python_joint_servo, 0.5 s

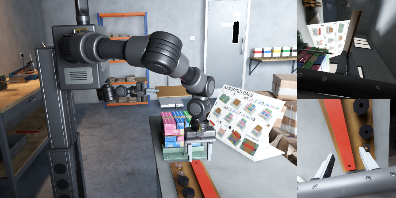R joints 91 41 -124 92 -56 -2 50, 520 -361 108, 2 0 -100, -100 0 -2, 62. L joints -5 30 -70 138 69 -12 -110, 397 172 247, 99 -12 -2, 0 -9 100, 3. Torso joints 911. Base. Camera 307 -1192 583, 3 96 -27, 100 -4 -3
right.servo_j([1.582, 0.722, -2.164, 1.606, -0.976, -0.026, 0.876])
right.gripper.move(0.062)
left.servo_j([-0.085, 0.519, -1.227, 2.405, 1.199, -0.218, -1.923])
left.gripper.move(0.003)
torso.move(0.911)
base.move(0.000, 0.000, 0.000)

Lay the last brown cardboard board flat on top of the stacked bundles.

right.servo_j([1.535, 0.731, -2.182, 1.475, -0.933, 0.025, 0.761])
left.servo_j([-0.082, 0.145, -1.301, 2.135, 1.193, -0.115, -1.959])
left.gripper.move(0.000)
